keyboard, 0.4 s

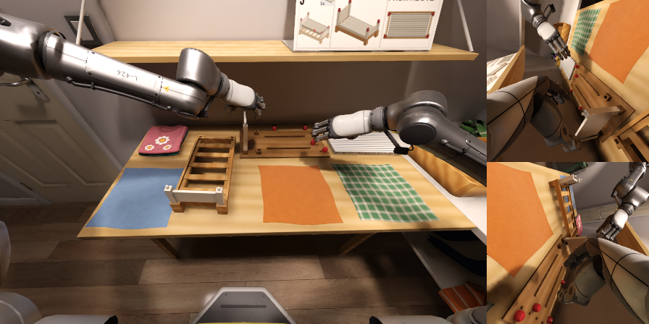R 293 345 465, -1 75 66, -100 0 -1, 49, tips 13 18 134, 25 84 135, 7 84 135, -11 84 131. L -1 289 525, 0 78 63, -100 -1 1, 83, tips 11 -1 134, 25 -99 135, 6 -101 135, -11 -101 131. Base. Head 0 45. Camera 1276, 0 71 70, 100 0 0

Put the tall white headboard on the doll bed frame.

R> x1 L> d2 f6 w8 x11 thumb 0 -2 0 index 0 0 1 middle 0 1 0 ring 0 2 0
